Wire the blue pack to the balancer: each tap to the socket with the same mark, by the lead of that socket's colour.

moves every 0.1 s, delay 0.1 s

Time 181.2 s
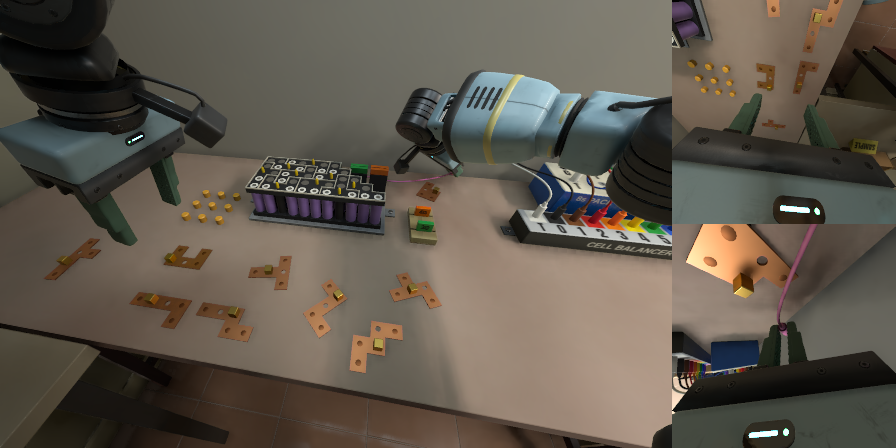C544 R575577375564571530458500591011e584527296 L445551301475597506475500403060e391507262

R487457493505492497500e508475491
R486461496507489496500
R485468499508487495500
R484473501509485495500
R484475501509485495500
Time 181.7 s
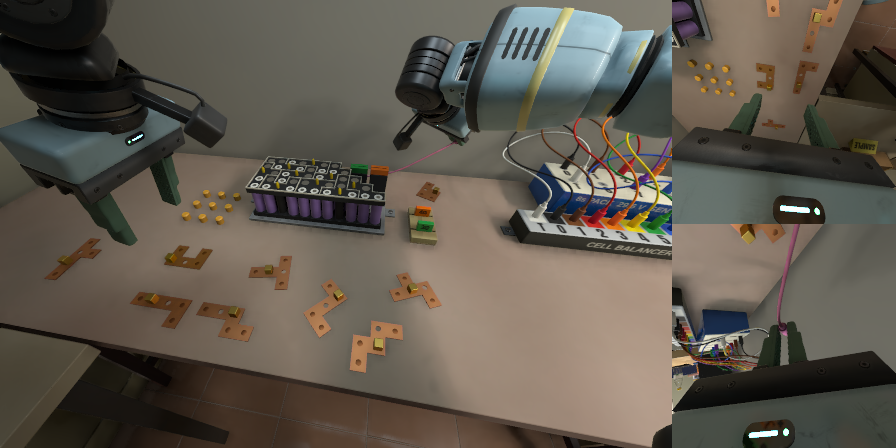C544 R567556372562563547443494582011e588515292 L445551301475597506475500403060e391507262

R485475501509485495500
R485475501509485495500
R485476501509485495500e512495493
R484476501509485495500e513500495
R484476501510485495500e515505496
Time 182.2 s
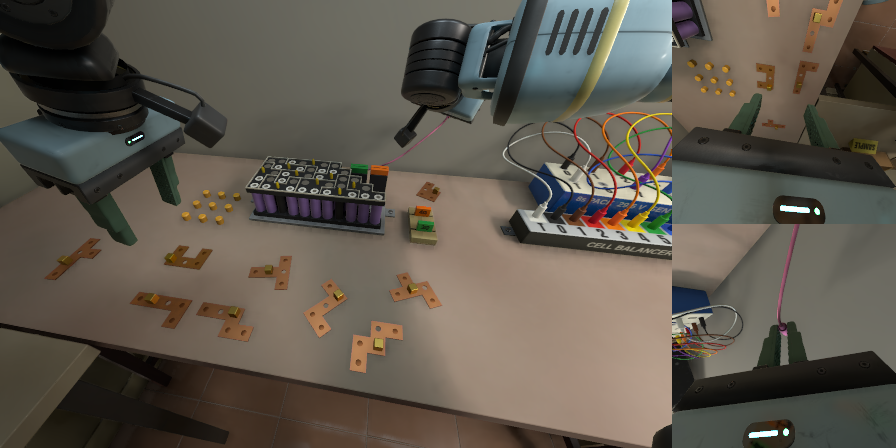C544 R559542372549547573421488560011e594509288 L445551301475597506475500403060e391507262

R484475501510485495500e514505496
R485476501509485495500e514504495
R485475501509484495500e513506496
R484476501510485495500e513505495
R484476501510485495500e512504495
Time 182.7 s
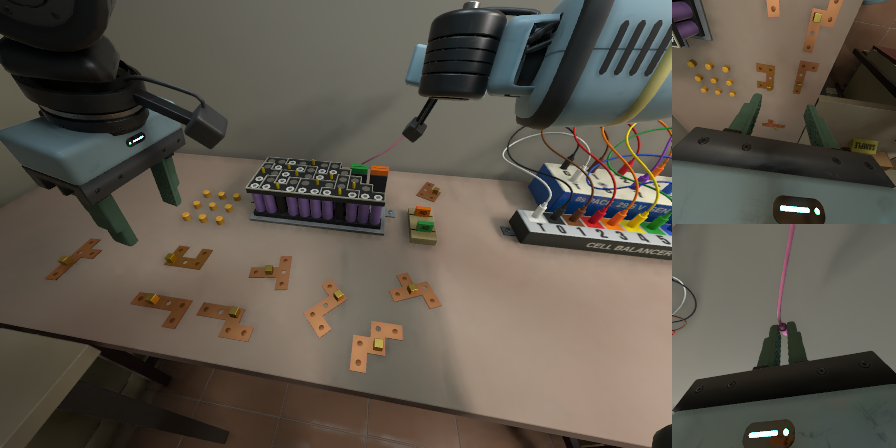C544 R550528372529528592406488533011e601512285 L445551301475597506475500403060e391507262

R484475500510485495500e513508496
R484475500509484495500e513508496
R485472501509485495500
R486469500509486495500
R488464500507489496500
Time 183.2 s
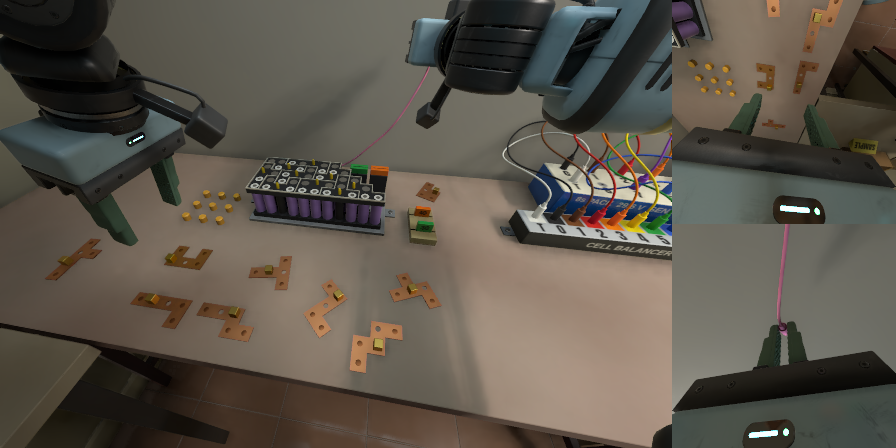C544 R541514373503509600400495504011e607515283 L445551302475597506475500403060e390507262

R491461500505492497500e502497497
R495462500503495498500e499499500
R498465500e496499502
R499465500501499500500e494494501
R500468500e493494502
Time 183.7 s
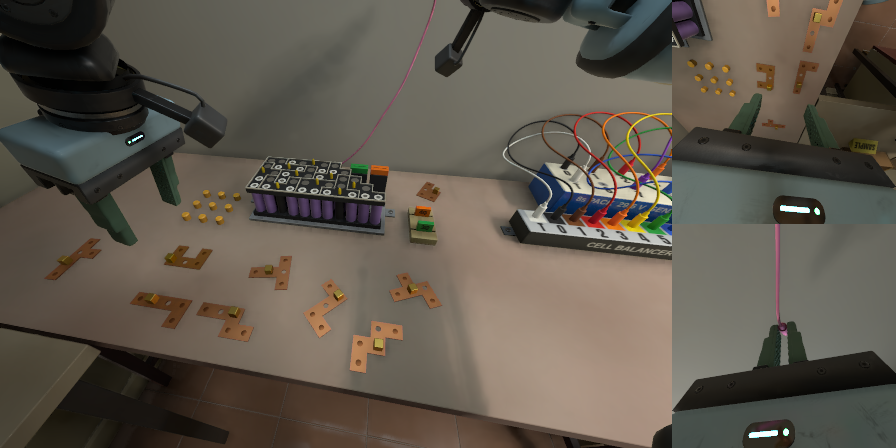C544 R537493373490501599401500490011e608512282 L445551301475597506475500403060e391507262

R500472500e493497503
R500480500e493497503
R500489500
hold
hold
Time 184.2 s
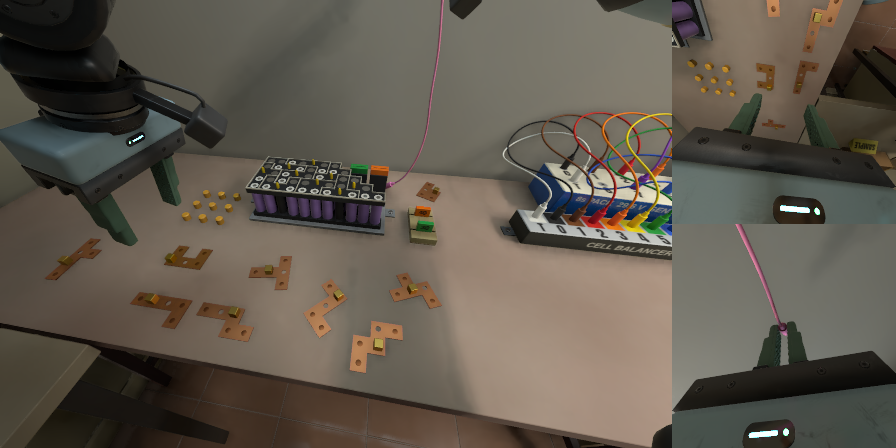C544 R537481373489500599401500489011e605510283 L445551301475597506475500403060e391507262

hold
hold
hold
hold
R501501501
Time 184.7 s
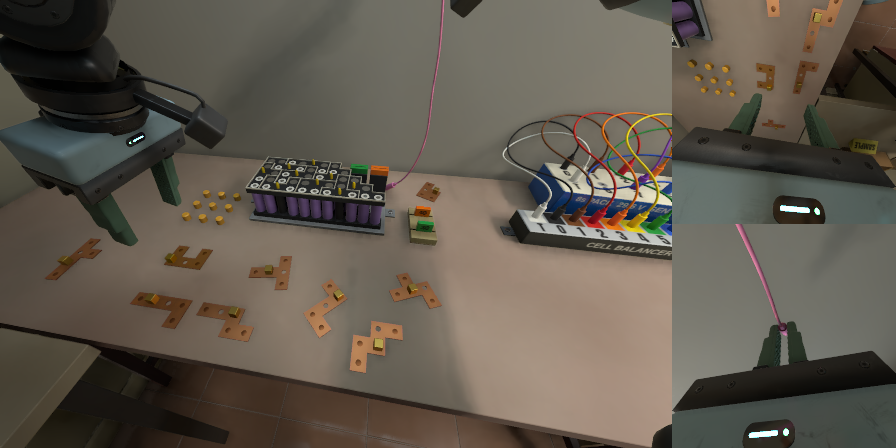C544 R537480373489500599401500489011e604510283 L445551301475597506475500403060e391507262

hold
R500500500
hold
hold
R500496500
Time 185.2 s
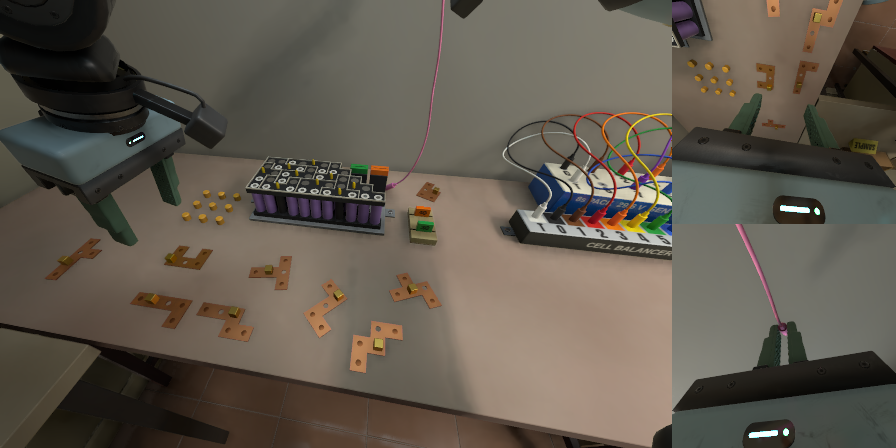C544 R537481373490500599401500490011e605510283 L445551301475597506475500403060e391507262

R500492500
R500488500e495498502
R500485500e494501504
R500483498e495499502
R500480495500499500500
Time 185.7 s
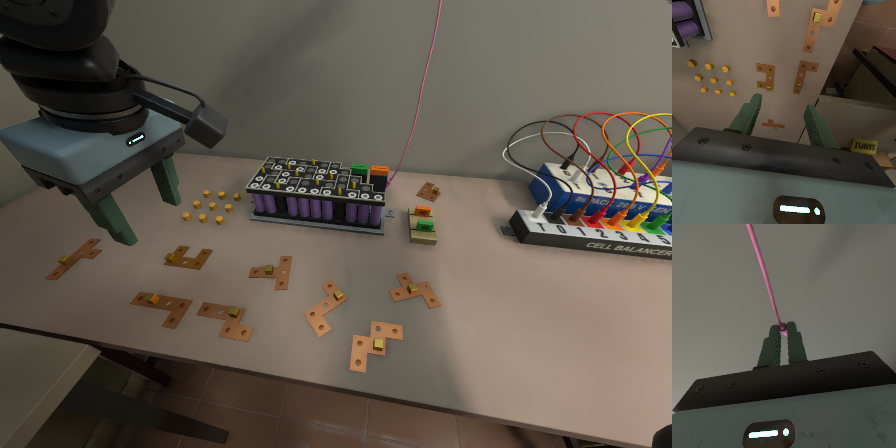C544 R538475373489500599401500489011e603510283 L445551301475597506475500403060e391507262

R500478490500498500500e499496498
R501479486500496500500e501499499
R502481483500495500500e505499497
R503481479500495500500e508497494
R502480473500493500500e508500495
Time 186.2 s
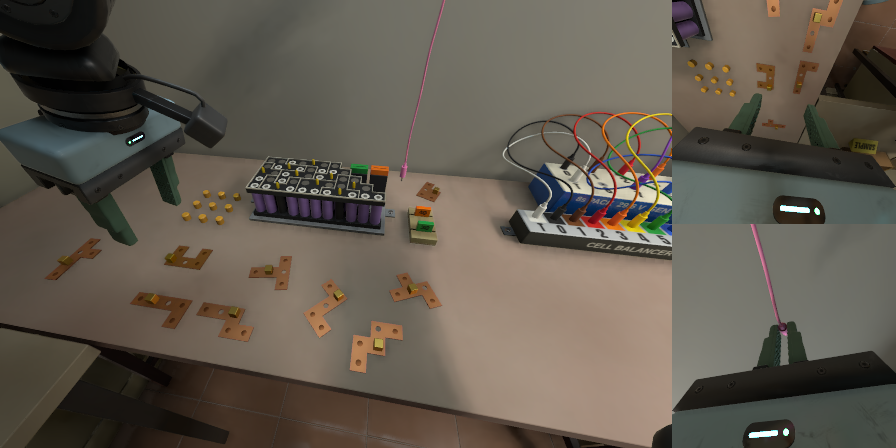C544 R538464365483500599401500483011e603508283 L445551301475597506475500403060e391507262

R502481469500492500500e510503495
R504485465500491500500e515501491
R506488461499491500500e518500488
R508493458498490500500e518507491
R510499456498491500500e519509490
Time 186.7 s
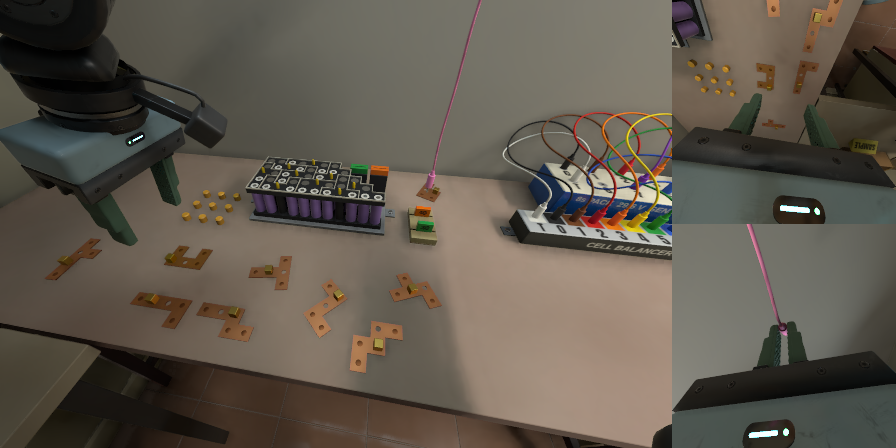C544 R540455346468501595405500468011e610508278 L445551301475597506475500403060e390507262

R514504457497493499500
R517506458496494498500
R519508462495495498500
R519512467494497498500
R520516472494499498500e514510490
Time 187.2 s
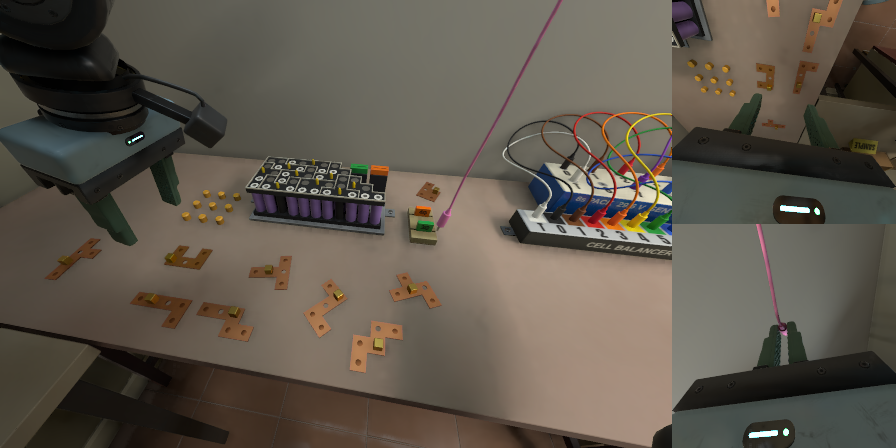C544 R549458323457508590410500457011e621512270 L445551301475597506475500403060e391507262

R520518476494500497500
R519520482494501497500
R518519484495502498500
R517519488495503498500
R516519493495504497500
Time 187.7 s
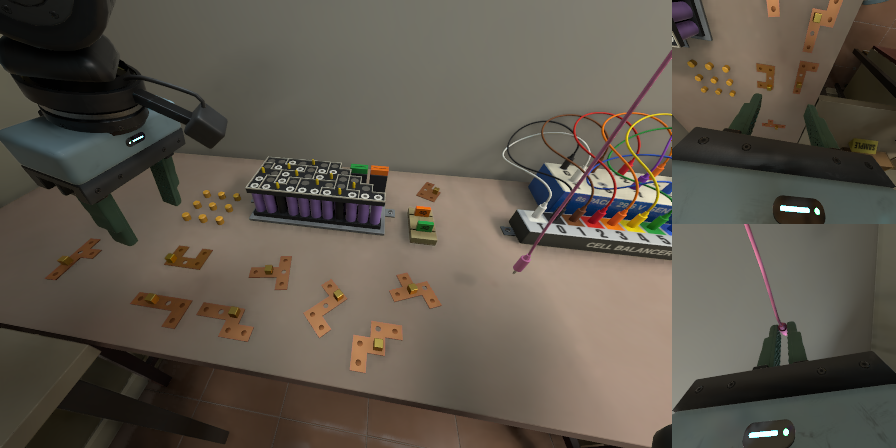C544 R559469312459518589409499458011e630518263 L445551301475597506475500403060e390507262

R514518497495504498500
R511517498496503498500
R507516499498502499500
R504514499499502499500
R502511500
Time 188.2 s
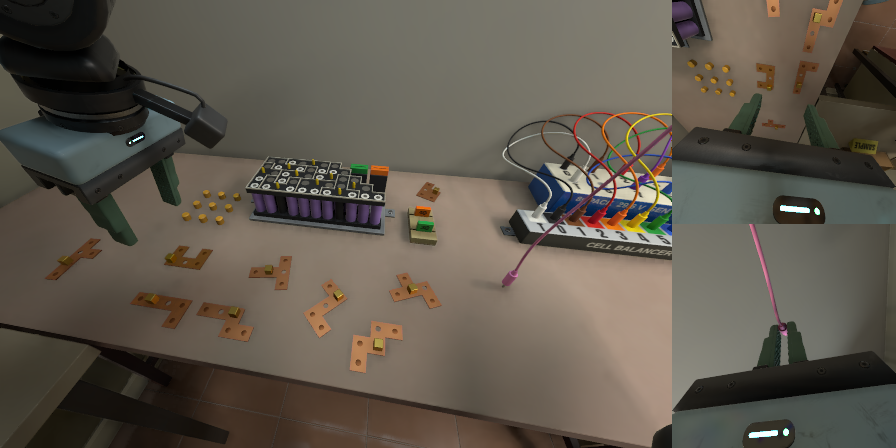C544 R565478310465525590407500464011e635522258 L445551301475597506475500403060e391507262

R500508500
hold
R500501500
hold
hold
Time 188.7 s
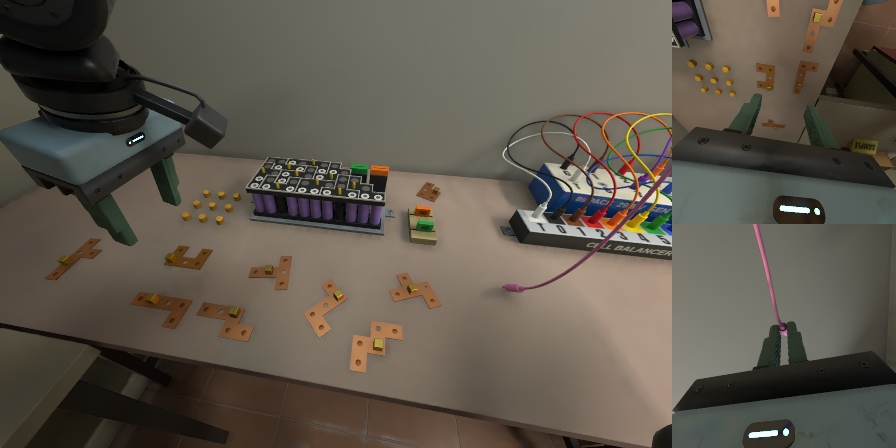C544 R565481310466526590407500464011e636523256 L445551301475597506475500403060e391507262

R511506497499503500500
R523512493497506500500
R533516490496508500500
R538519488495510499500
R541521487494510499500
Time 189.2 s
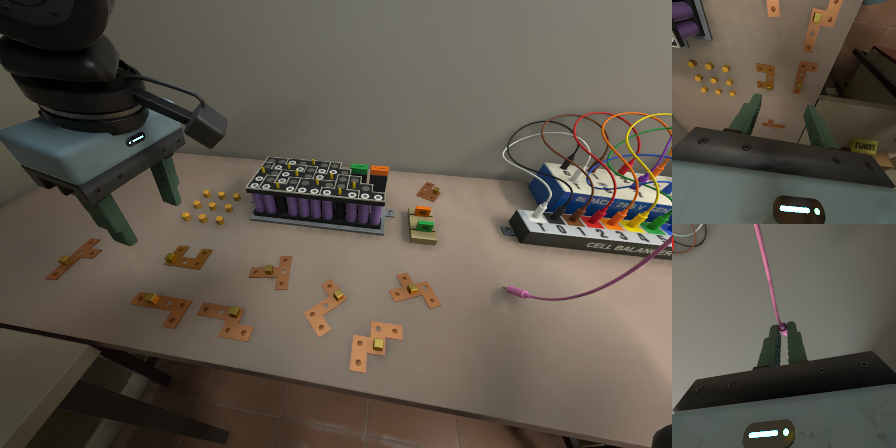C544 R576487307475530592404499474011e640527250 L445551301475597506475500403060e391507262

R542521487494511499500
R541521488494511499500
R541520488494511500500
R541521488494511500500
R541522488495511500500
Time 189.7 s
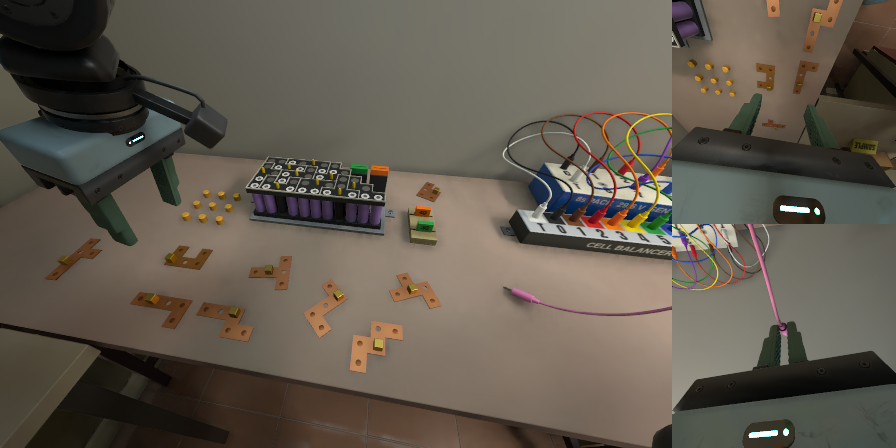C544 R599498300494540591400498494011e647534231 L445551301475597506475500403060e391507262

R541523488495512500500e504514465
R540523489494512500500
R540524490494513500500
R541525490495513501500
R540525490495513501500e497510471
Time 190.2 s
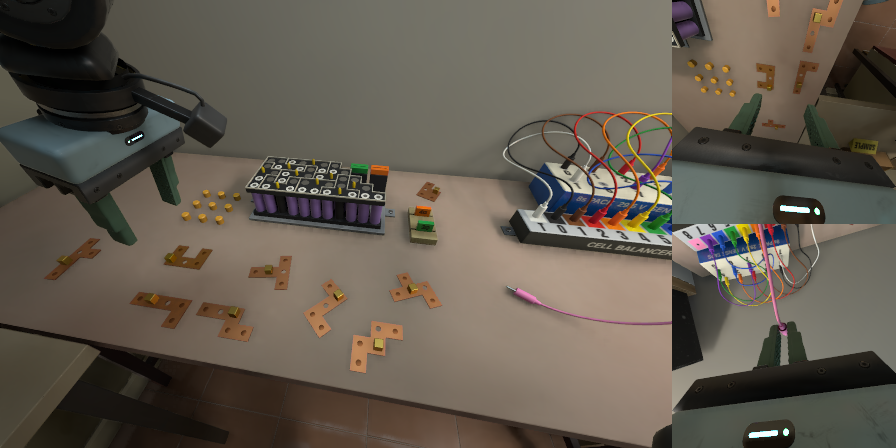C544 R621511293514550586402498517011e648541212 L445551301475597506475500403060e391507262

R539526491495514501500e496508475
R539527492495514502500e495506476
R538527492495514502500e495505478
R538527493495515502500e496505481
R537528493496515502500e495502484
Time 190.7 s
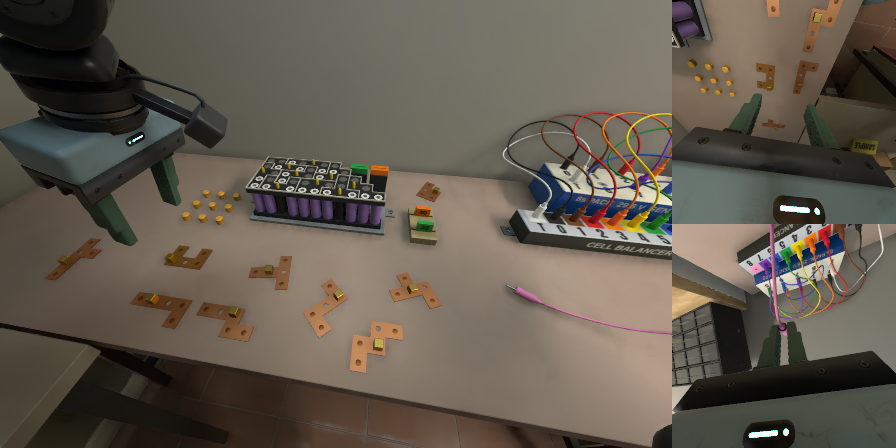C544 R643526288533558574410497543011e646546197 L445551301475597506475500403060e391507262

R537528493496515502500e495500485
R537529493495515502500e497501488
R537528494495515503500
R537528494496515503500
R537529493496515502500
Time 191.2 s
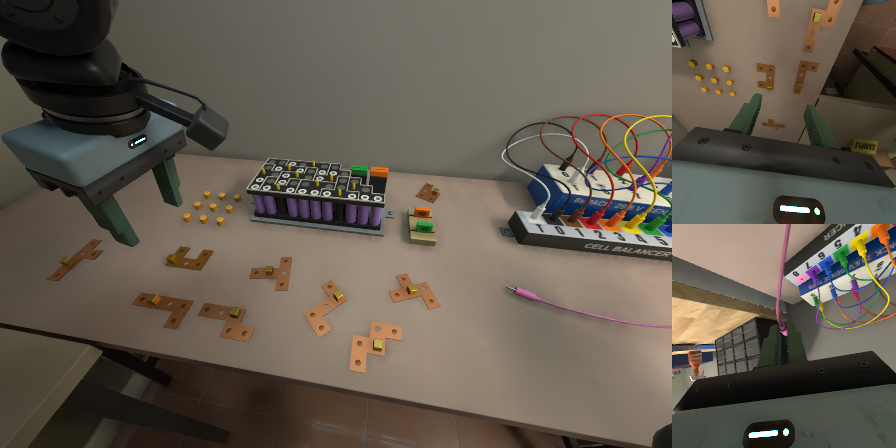C544 R663542285549566557425498567011e644548190 L445552302475597506475500403060e390507262

R534526493496514502500e500499501
R527521494496511502500
R519515496497508501500
R510507498499504500500
hold
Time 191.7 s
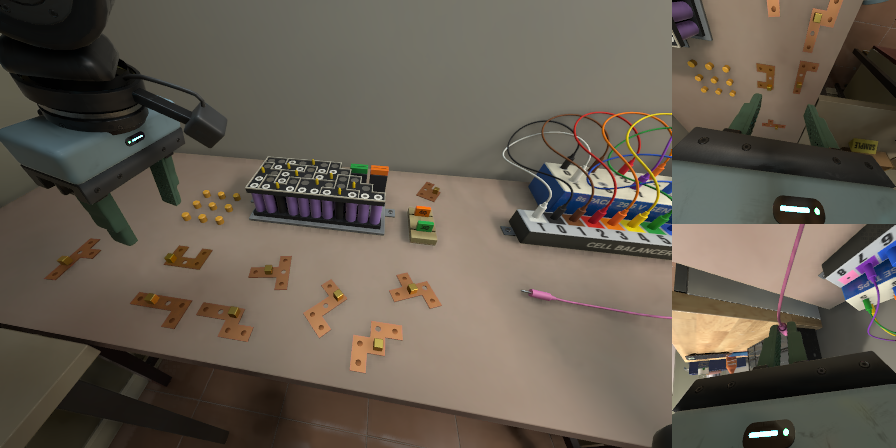C544 R678553282557571542441500581011e643545189 L445551301475597506475500403060e391507262

hold
hold
hold
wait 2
R499499501
hold
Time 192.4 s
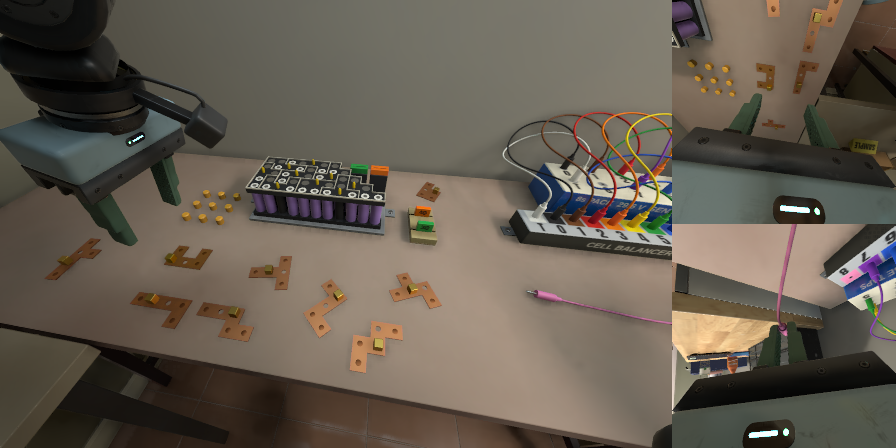C544 R679553282557571542441500581011e643545189 L445551301475597506475500403060e391507262

R500500500
hold
R500500500
R498500501 B500499499
R496500503 B500498498
R495500504 B500497496
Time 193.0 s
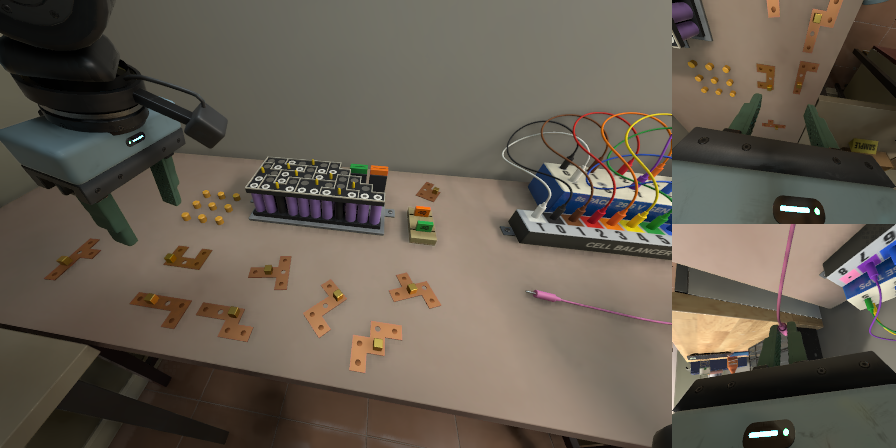C544 R678553282557571542441500581011e644545189 L445551301475597506475500403060e391507262

R493500506500499500500 B500496495
R491500507500498500500 B501495493
R488500509500498500500 B501494491
R486500511500498500500 B501493490
R484500512500498500500e503500511 B500492489
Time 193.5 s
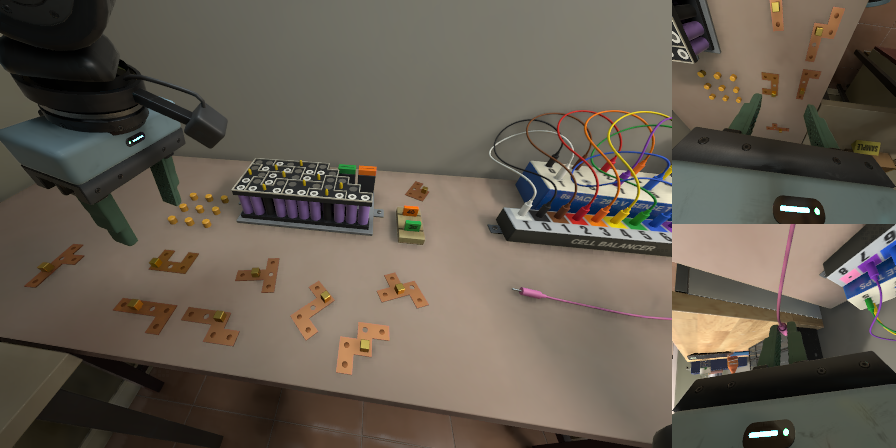C544 R673553286556571543439500579011e644544192 L445551301475597506475500403060e390507261

R482500513500497501500e503500512 B500491488
R481501514500497501500e504501513 B501490486
R479500515500497500500 B501489485
R477501516500497500500 B501489484
R474501516500497500500 B501488483
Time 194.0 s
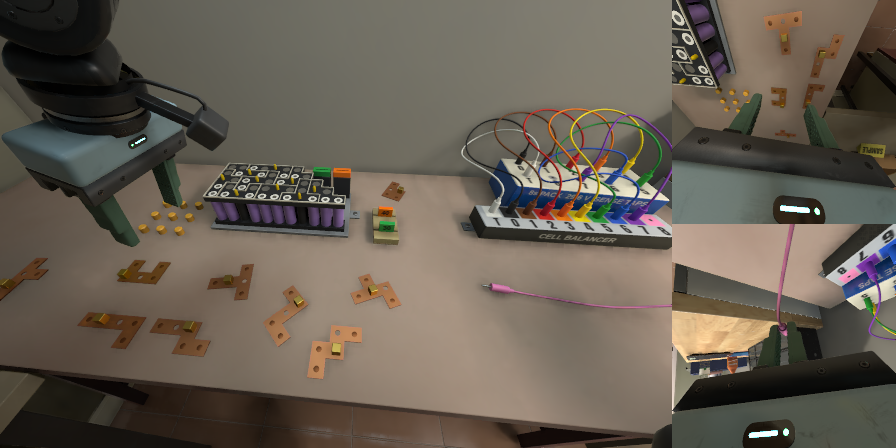C544 R662554294554571546435500576011e646545199 L445552302475597506475500403060e389507261

R472499517500496500500 B501487481
R472500518500496500500 B501486480
R470501518500496500500 B501485480
R468500518500495500500e502500526 B501485479
R467500518500495500500 B501484478
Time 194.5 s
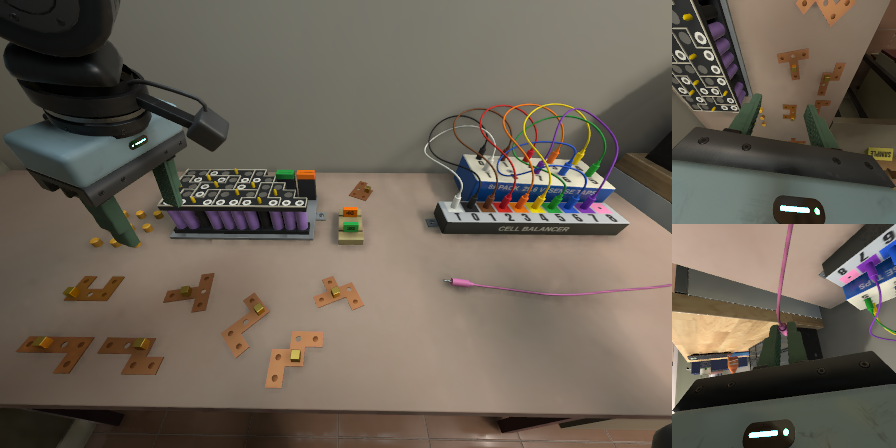C544 R646554304550571550430500571011e647542210 L445552302475597506475500403060e389507261

R467500518500496500500 B501484478
R465500518500496500500 B501484478
R464500517500495500500 B501484477
R463500516500495500500 B501483477
R463500516500495500500 B501483477
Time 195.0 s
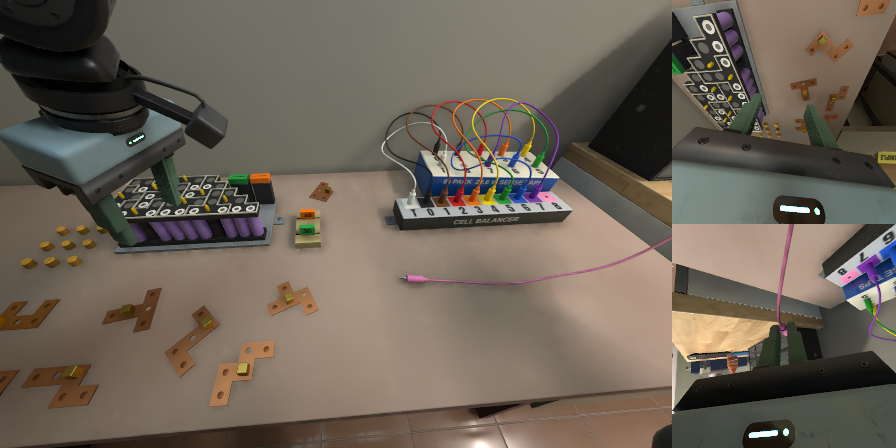C544 R627553314546570554424500564011e647540227 L445551302475597506475500403060e389507261

R463500516500495501500 B501483477
R462500515500495501500 B501483476
R463500513500496500500 B501484477
R463500513500496500500 B501484477
R463500512500495500500 B501484477
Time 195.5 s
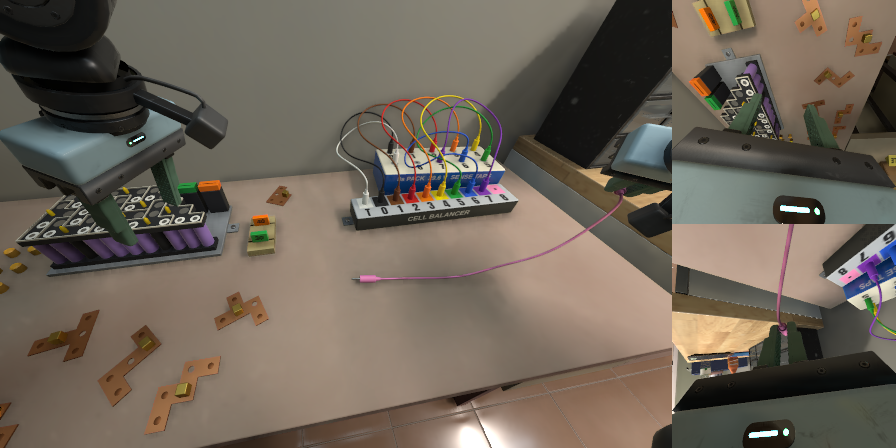C544 R606553322541571558418500558011e642539246 L445551301475597506475500403060e389507261

R464500512500495500500e485494531 B501484478
R465500511500496500500 B501485479
R466500509500496500500 B501485480
R467500508500496500500 B501486480
R469500508500496500500 B501486481
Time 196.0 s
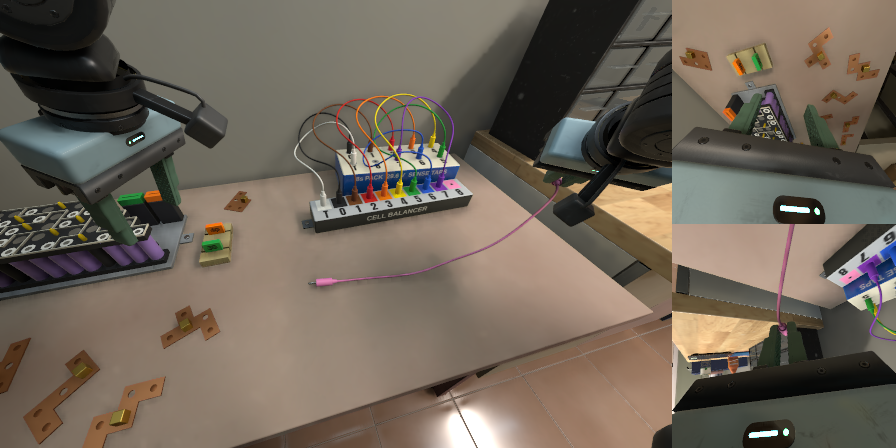C544 R587553328536571561414500551011e634537263 L445551301475597506475500403060e389507261

R469500507500496500500 B501487482
R471500506500496500500 B501488483
R473500506500497500500 B501489484
R475500505500497500500 B500489485
R477500504500497500500e485496514 B500490486
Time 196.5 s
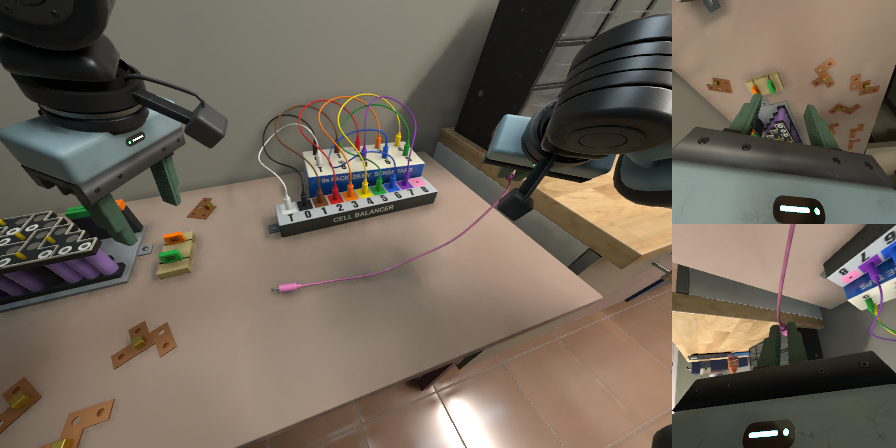C544 R571553332532571563411500545011e624536275 L445551301475597506475500403060e390507261

R479499503500498500500e485495513 B501491488
R481499503500498500500e487496511 B501492489
R484501503500498500500 B501493490
R487500501500498500500 B500494492
R489499501 B500496494
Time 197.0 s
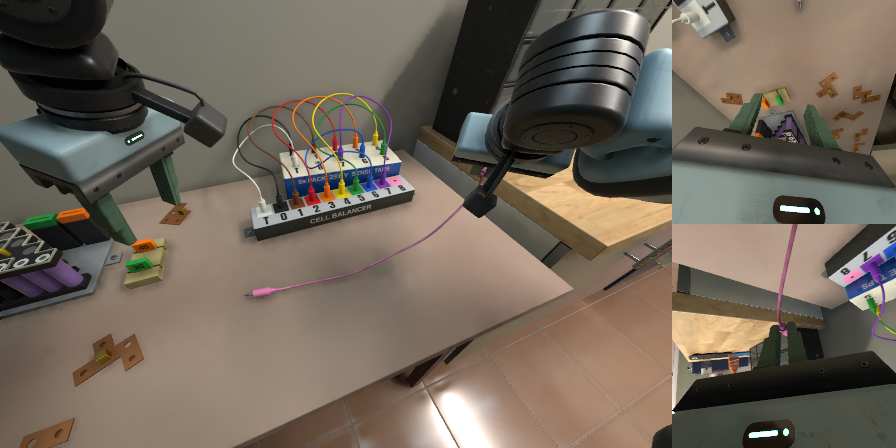C544 R561553333529571564409500541011e617534281 L445551301475597506475500403060e390507261

R491500501500499500500 B500497495
R493500501 B500498496
R497500501 B500498498
hold
hold
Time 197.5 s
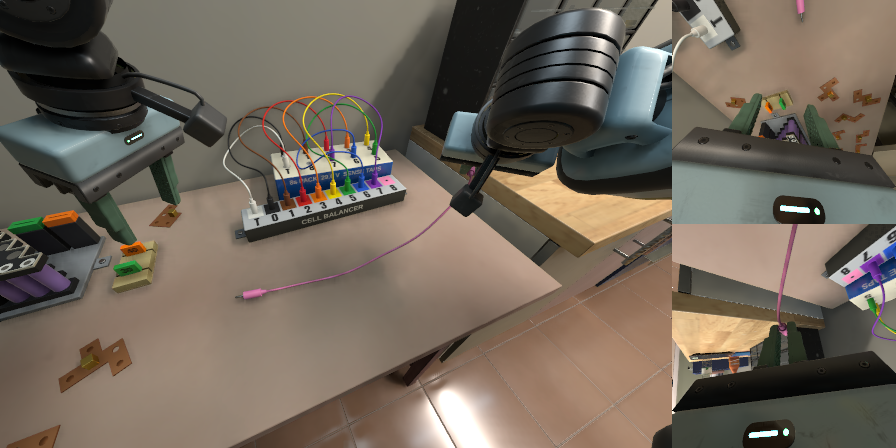C544 R557553334528571565408500540011e614534283 L445551301475597506475500403060e390507262

hold
L505503499500497502500
L512506498500494505500
L518509498500491507500
L522511497500489509500
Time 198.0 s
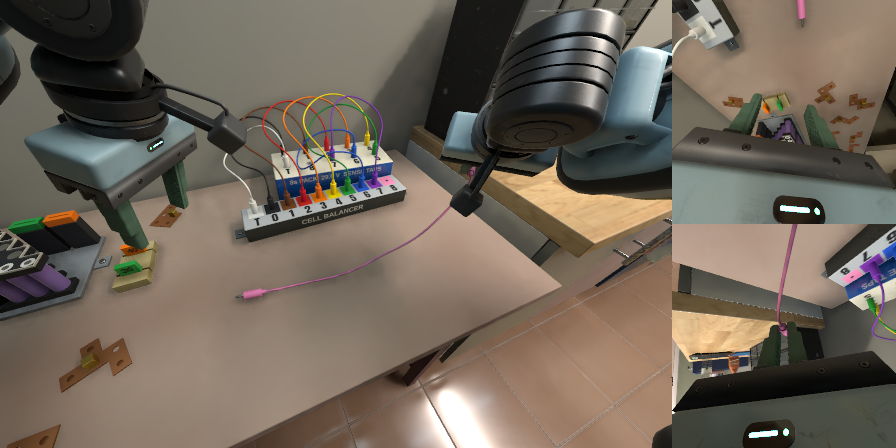C544 R557552334528571565408500540011e614534283 L448553301470595505481499402060e394506264

L524512496500487510500
L525513496500487510500
L525513497500487510500e541496516
L525513497500487510500
L524512496500488510500
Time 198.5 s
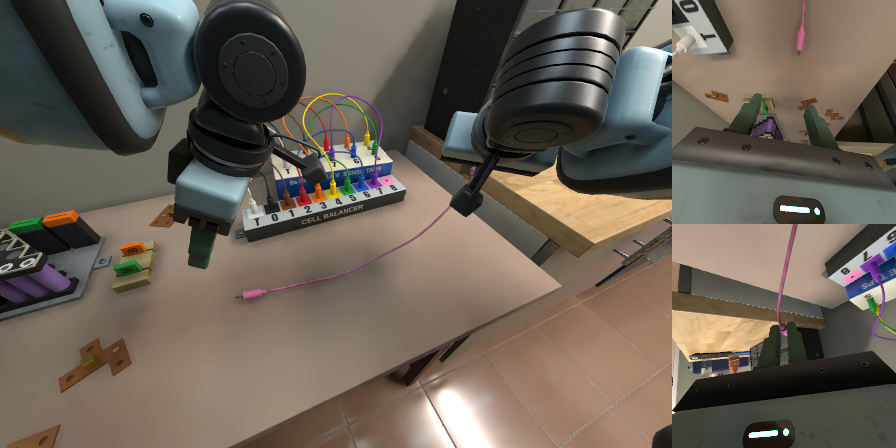C544 R557552334528571565408500540011e614533283 L462559299452588495506498400060e413504273

L522512496500489509500
L516509498500492506500e527500505
L511505499500494504500e519496501
L506503499e511495499
Le505494497
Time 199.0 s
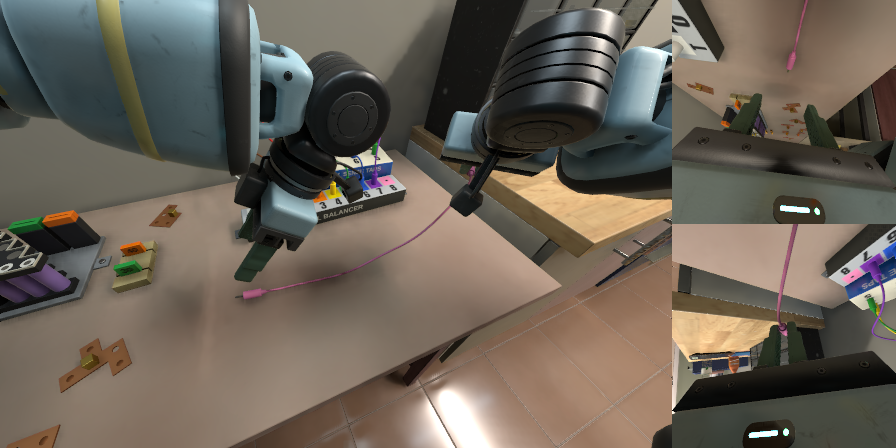C544 R557553334528571565408500540011e614534283 L471564297443581487523500403060e431504278

L500502500
hold
hold
hold
L498509499500500503460
L495520498499500506500
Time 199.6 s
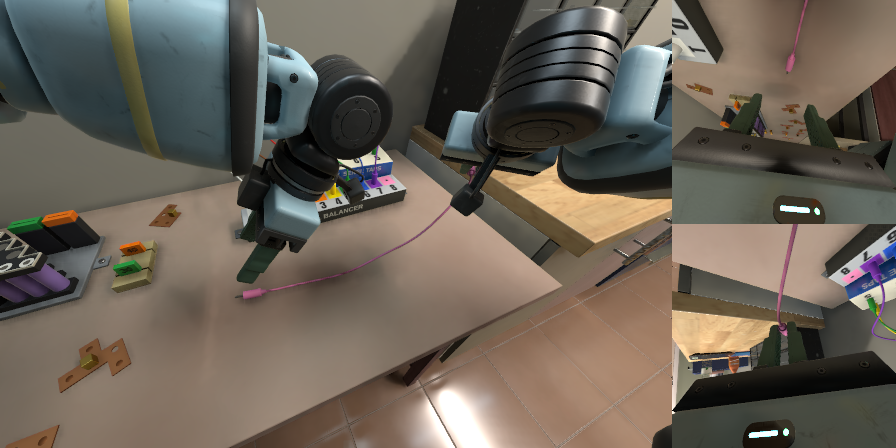C544 R557552334528571565408500540011e614533283 L471565297443581487522500403060e432502277

L494531498498500508500
L493536498498500509500e514519510
L495534498498501507500e515514507
L498529499499501504500e515506503
L499521500500500502500e511502501
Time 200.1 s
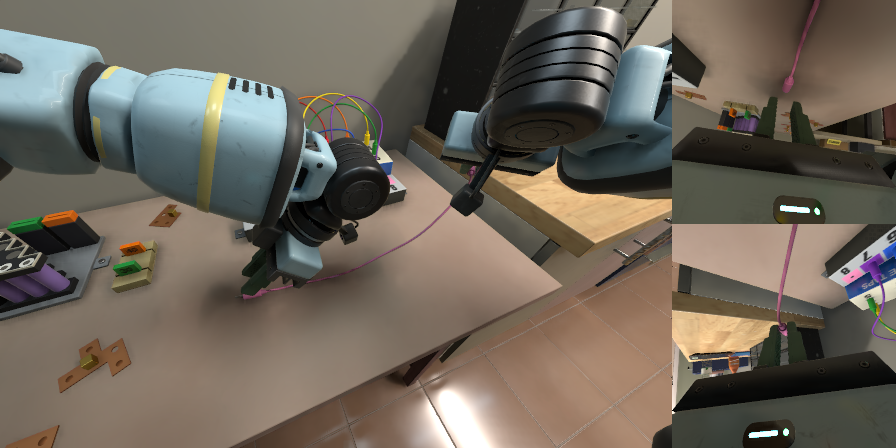C544 R557552334528571565408500540011e614533283 L468580296432572485522500402020e438510281

L500513500
L500506500
hold
L500503500500500499480
hold
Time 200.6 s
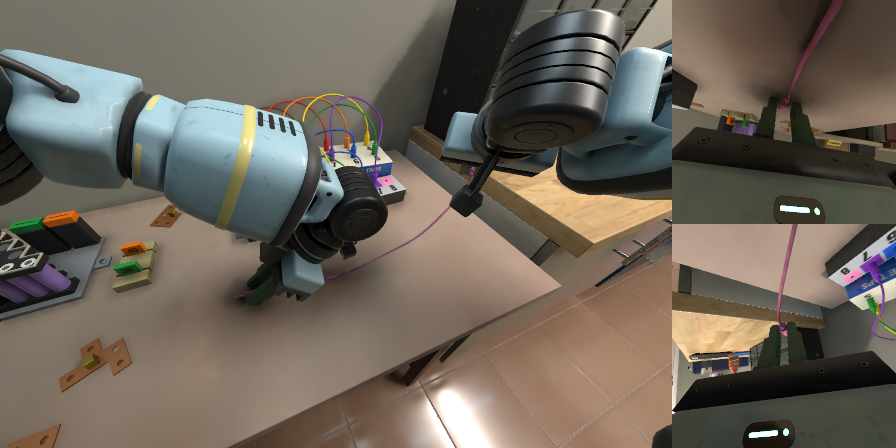C544 R557553334528571565408500540011e614534284 L468587296431570485522500402020e441512282

hold
hold
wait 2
R499486500e499485498 L500488501e499501501
R498474501500501501500e497471497 L501473502501499499500e497484493
R495472501499506504500e491469499 L503464505503496498500
